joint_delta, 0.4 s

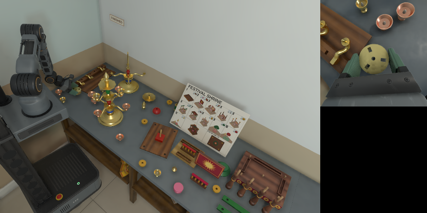R joints -54 57 122 -94 46 -2, 367 193 814, 61 -37 -70, -51 -86 0, 69. Torso joints 575. Base. Camera -99 -1030 1879, 55 46 -70, 71 -70 9

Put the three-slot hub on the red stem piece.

R598370533512490367494 B500500500
